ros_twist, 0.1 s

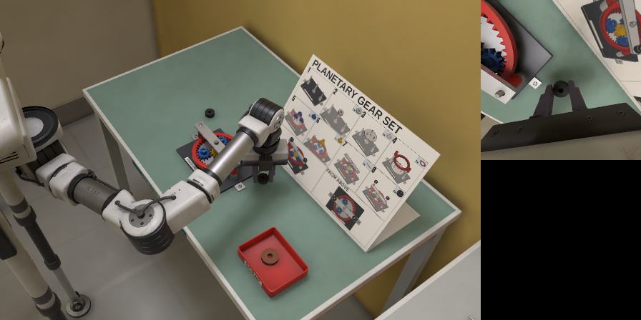R 733 -196 909, 0 0 -100, 92 -40 0, 29. Base. Camera 311 -909 1932, 29 59 -76, 90 -44 0

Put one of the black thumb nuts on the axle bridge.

twist: {linear: {x: -0.051, y: 0.055, z: 0.091}, angular: {x: 0.00, y: -0.01, z: 1.91}}
gripper: {position: 0.000}
cmd_vel: {linear: {x: 0.000, y: 0.000}, angular: {z: 0.00}}
